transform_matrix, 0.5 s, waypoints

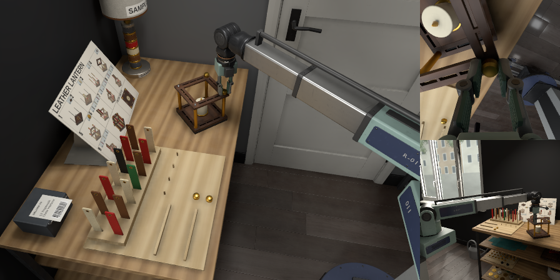R 719 -496 160, 0 0 -100, -89 -45 0, 22. Base. Camera 604 458 917, 12 -66 -74, -98 -19 1
matrix: 0.447 -0.895 0.000 0.719 -0.895 -0.447 0.001 -0.496 0.000 0.000 -1.000 0.160; gripper: 0.022
base: 0.000 0.000 0.000

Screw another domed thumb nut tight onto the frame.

matrix: -0.731 -0.682 0.000 0.719 -0.682 0.731 0.000 -0.496 -0.001 0.000 -1.000 0.160; gripper: 0.012
